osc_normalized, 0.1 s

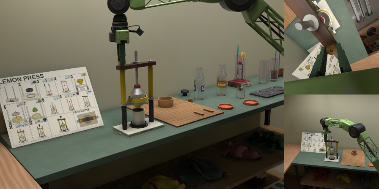R 1008 210 302, 0 0 -100, -46 89 0, 26. Base. Camera 626 1560 536, 21 -94 -25, -98 -21 -3

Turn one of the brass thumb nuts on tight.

[0.000, 0.000, 0.000, 0.000, 0.000, -0.004, 0.20, 0.000, 0.000, 0.000]
